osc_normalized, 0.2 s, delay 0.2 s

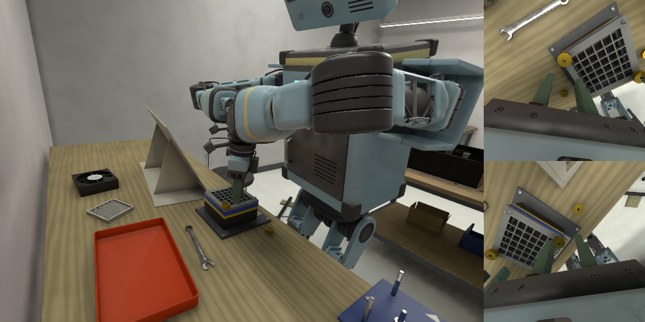R 276 -128 118, 0 0 -100, -58 -81 0, 37. L 336 20 117, 0 0 -100, -60 -80 0, 37. Base. Camera 621 542 432, -45 -82 -34, -89 46 8

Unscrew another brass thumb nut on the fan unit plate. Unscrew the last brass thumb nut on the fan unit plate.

[-0.002, 0.017, 0.003, 0.011, 0.004, -0.084, 0.32, 0.044, -0.017, -0.002, -0.001, 0.001, -0.197, 0.32, 0.000, 0.000, 0.000]
